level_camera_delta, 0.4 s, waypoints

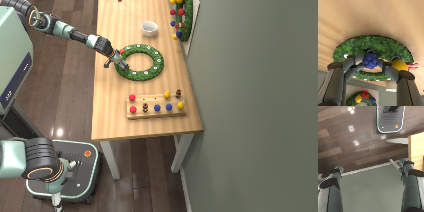R -233 706 174, 0 100 0, 9 0 100, 126, tips 0 -75 146, 12 74 147, -12 74 147. L -157 978 967, 37 88 31, -69 4 73, 28, tips 0 23 145, 12 -24 146, -12 -22 146. Base. Camera 1048, 5 82 57, 100 -6 0

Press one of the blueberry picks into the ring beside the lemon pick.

R500500500500500500500 L500502500500500500501t500502500i500498500m500498500 B500500500
